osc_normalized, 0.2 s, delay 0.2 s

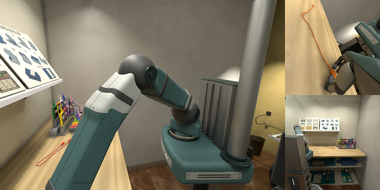R 356 277 -4, -10 7 -99, -59 -81 0, 12, tips 17 28 106, 17 66 107, 6 43 73. Base. Camera 274 574 501, -4 -98 -20, -100 4 3

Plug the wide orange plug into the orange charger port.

[0.000, 0.000, 0.000, 0.000, 0.000, 0.000, 0.89, 0.000, 0.015, 0.001, 0.000, -0.016, 0.001, 0.000, -0.001, -0.016, 0.000, 0.000, 0.000]
